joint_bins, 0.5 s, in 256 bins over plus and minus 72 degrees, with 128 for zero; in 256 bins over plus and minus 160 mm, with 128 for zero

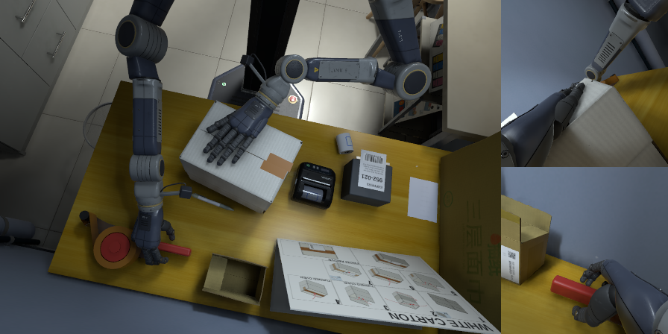R joints 11 59 -66 24 59 -15 20, 770 -133 780, 28 30 -91, 96 -9 26, 46, tips 15 16 124, 24 77 125, 7 77 125, -10 40 66, -21 39 59. L joints 40 50 -104 110 -7 -52 65, 476 -27 890, 40 -23 -89, -78 42 -46, 30, tips 55 -104 74, 27 -144 96, 4 -154 102, -17 -145 97, -40 -123 85. Torso joints 564. Base. Camera 769 33 1645, -30 1 -95, -20 98 7

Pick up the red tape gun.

128 128 128 128 128 128 128 93 128 133 128 128 123 128 128 123 128 128 128 128 128 128 128 128 128 128 128 128 128 128 76 128 128 128 128 129 131 128 128 128 128 127 128 128 127 128 128 128 128 128
